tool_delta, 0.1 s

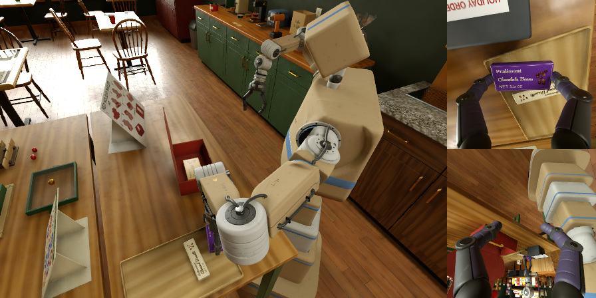R 169 650 1056, -16 90 -39, 92 0 -38, 66, tips 0 -42 146, 0 41 146. L -13 760 408, 0 100 0, 19 0 -98, 94, tips 0 57 146, 0 -54 147. Base. Camera 825, 1 66 75, 100 -2 0

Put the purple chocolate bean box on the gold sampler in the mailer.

R500500500500500500500t500500500i500500500 L498455472499501497485t500485500i500523499 B500500500
